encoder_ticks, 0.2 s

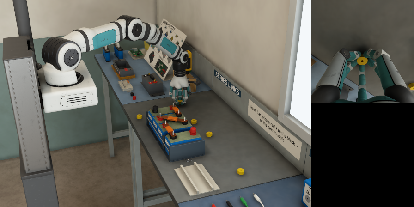R joints -30 81 48 0 51 -148, 664 344 871, -1 0 -100, -100 5 1, 22, tips 0 -19 147, 18 -6 146, 12 16 147, -11 15 147, -18 -6 146. Torso joints 862. Base. Camera -42 -1555 1858, 26 86 -44, 95 -30 -3
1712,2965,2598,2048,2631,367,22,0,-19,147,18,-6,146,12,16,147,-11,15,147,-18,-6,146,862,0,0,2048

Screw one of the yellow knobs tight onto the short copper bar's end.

1714,2897,2667,2048,2629,365,7,0,-8,142,5,-2,140,3,4,140,-2,4,140,-5,-2,140,862,0,0,2048
